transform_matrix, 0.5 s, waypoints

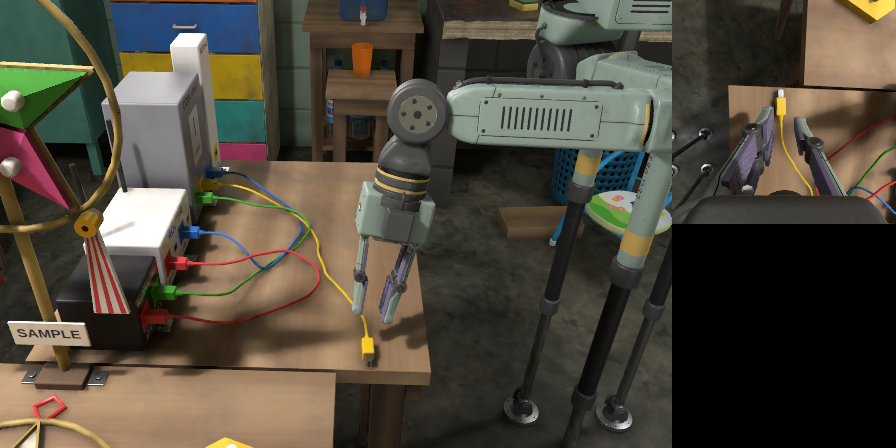R 553 411 870, 17 25 -95, 98 3 19, 24. Base. Camera 579 1016 1387, 3 -83 -55, -100 -4 0
matrix: -0.075 0.982 0.172 0.553 0.967 0.029 0.252 0.411 0.242 0.185 -0.952 0.870; gripper: 0.024
base: 0.000 0.000 0.000

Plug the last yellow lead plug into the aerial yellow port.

matrix: -0.107 0.977 0.186 0.548 0.964 0.056 0.259 0.420 0.242 0.207 -0.948 0.858
